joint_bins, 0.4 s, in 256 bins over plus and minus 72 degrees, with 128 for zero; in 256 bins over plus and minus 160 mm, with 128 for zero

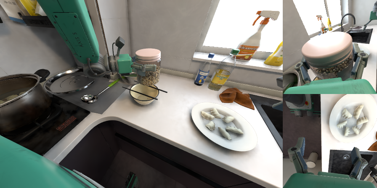R joints 170 -13 -3 120 17 -51 89, 397 -256 1030, 0 0 -100, 98 -18 0, 116. L joints 153 -9 -13 133 122 -89 26, 492 160 1101, 62 -79 -3, -79 -62 0, 106. Torso joints 240. Base. Head 24 40. Camera 121 35 1253, 70 31 -65, 41 -91 0

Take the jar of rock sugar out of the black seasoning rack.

124 131 155 120 116 130 164 255 112 129 157 132 140 132 99 213 128 128 128 128 128 128
